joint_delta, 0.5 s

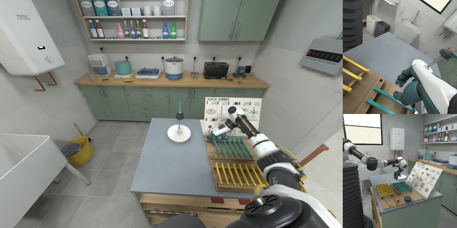R joints 18 57 70 92 -95 -72, 377 -510 92, -13 8 -99, 47 88 1, 16, tips 15 31 125, 23 62 126, 6 62 126, -10 41 66, -22 39 60. Torso joints 455. Base. Camera 69 -44 692, 72 -34 -60, -43 -90 0

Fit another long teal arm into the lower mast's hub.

R462487459501506464501t500500500m500501500r500500499l500500500 B500500500
